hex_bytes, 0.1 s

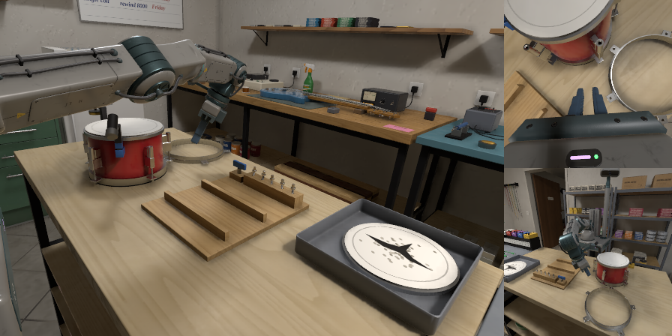R -153 276 904, -44 89 -8, -1 9 100, 16. Base. Camera 381, 2 37 93, 100 -6 0

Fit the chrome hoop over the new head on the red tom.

7A187381A78A6D9698DAC800800800
